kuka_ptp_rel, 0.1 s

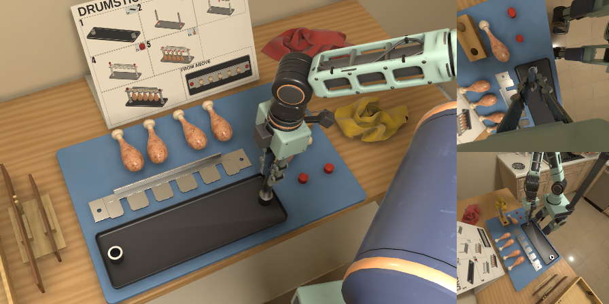R joints 48 31 89 127 -38 58 -41, 341 158 140, 1 1 -100, -97 -25 -1, 19. Torso joints 337. Base. Camera -194 403 1037, 55 -15 -82, -18 -98 6

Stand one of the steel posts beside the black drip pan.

PTP_REL {A1 -0.11, A2 0.02, A3 -0.10, A4 -0.05, A5 -0.01, A6 0.02, A7 0.00}
GRIP(0.0)
